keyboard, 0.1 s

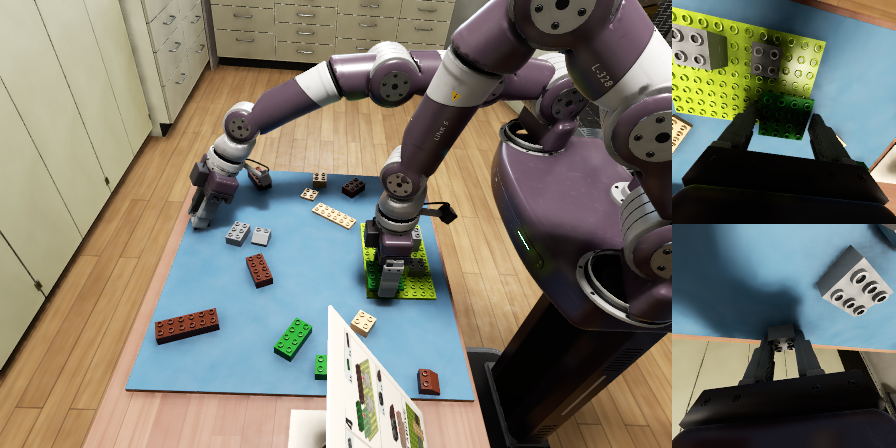R -241 585 619, -45 87 -22, 44 0 -90, 31. L 127 569 478, 1 100 -1, 2 -1 -100, 73. Base. Camera 1495, 5 69 72, 100 -7 0

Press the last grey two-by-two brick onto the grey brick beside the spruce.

R> d5 r11 s1 q2 x10 L> r1
